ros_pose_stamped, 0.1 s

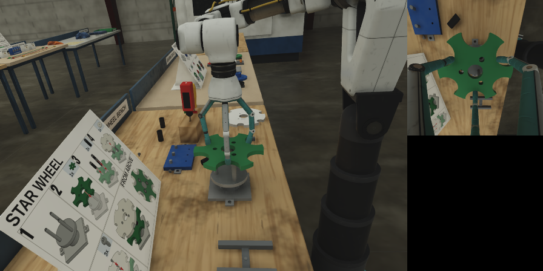R 341 29 134, 0 0 -100, -91 42 0, 114, tips 0 -63 199, 55 32 199, -55 32 200. Base. Camera 265 684 515, 19 -87 -45, -98 -17 -9
pose: {position: {x: 0.3414, y: 0.0294, z: 0.1343}, orientation: {x: -0.537, y: 0.844, z: 0.002, w: 0.000}}
gripper: {position: 0.1142}
thumb: {thumb_x: 0.0000, thumb_y: -0.0627, thumb_z: 0.1990}
index: {index_x: 0.0549, index_y: 0.0325, index_z: 0.1993}
middle: {middle_x: -0.0552, middle_y: 0.0323, middle_z: 0.1997}
base: {forward: 0.0000, left: 0.0000, turn_left: 0.000}

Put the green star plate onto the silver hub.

pose: {position: {x: 0.3433, y: 0.0292, z: 0.1292}, orientation: {x: -0.533, y: 0.846, z: 0.002, w: 0.000}}
gripper: {position: 0.0993}
thumb: {thumb_x: 0.0000, thumb_y: -0.0322, thumb_z: 0.1972}
index: {index_x: 0.0154, index_y: 0.0086, index_z: 0.1947}
middle: {middle_x: -0.0162, middle_y: 0.0093, middle_z: 0.1955}
base: {forward: 0.0000, left: -0.0002, turn_left: 0.000}
